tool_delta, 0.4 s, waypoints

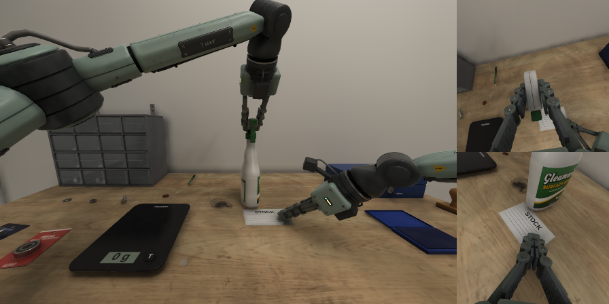R 155 241 374, -51 68 53, 71 -1 70, 0. L 70 1 469, 0 74 68, 100 0 0, 24. Camera 263, 0 18 98, 100 0 0

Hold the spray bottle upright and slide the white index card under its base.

R529515545497509504501 L501500499499501500492
